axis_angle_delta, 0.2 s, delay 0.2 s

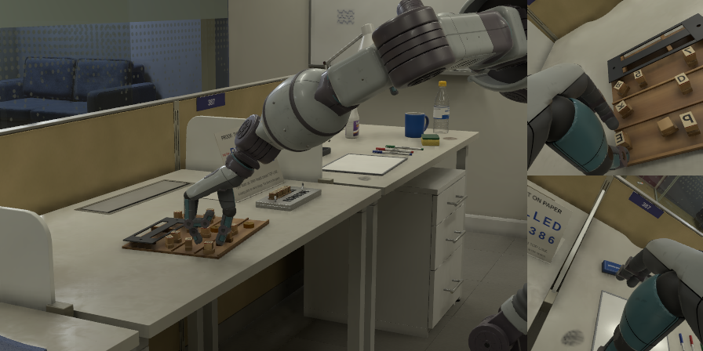R 648 -249 287, 0 0 -100, 100 0 0, 119, tips 21 -14 152, 30 130 154, 6 130 155. L 554 651 45, 0 1 -100, -89 -46 -1, 15, tips 21 -34 153, 23 -83 155, 8 -54 93. Base. Camera -602 2032 555, 58 -79 -20, -81 -59 0

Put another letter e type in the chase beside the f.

right position: -0.1 0.0 0.0; index: 0.0 0.0 0.0
left position: 0.0 0.0 -0.9; rotation: 0.23 -0.95 0.19 0.1; gripper: 1.5; thumb: 0.0 0.0 0.0; index: 0.0 0.0 0.0; middle: 0.0 0.0 -0.1
base: 0.0 0.0 0.0
